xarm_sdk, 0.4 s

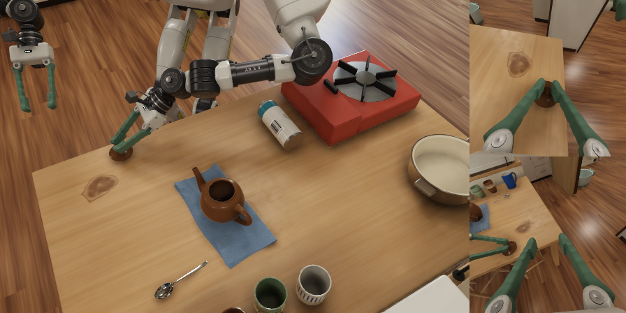R 632 -168 872, 72 39 -58, 47 -88 0, 50. L 616 32 759, 54 -59 -60, -73 -68 0, 14. Camera 1180 557 1559, -60 -19 -78, -30 95 0
right.set_servo_cartesian([632.2, -168.1, 872.2, -179.6, -54.9, 27.9])
right.set_gripper_position(340)
left.set_servo_cartesian([615.7, 32.3, 758.9, 179.9, -53.0, -47.1])
left.set_gripper_position(95)

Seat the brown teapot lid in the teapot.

right.set_servo_cartesian([632.3, -168.0, 872.3, -179.7, -54.9, 27.9])
left.set_servo_cartesian([615.7, 32.3, 796.8, 179.9, -53.1, -47.0])
left.set_gripper_position(0)
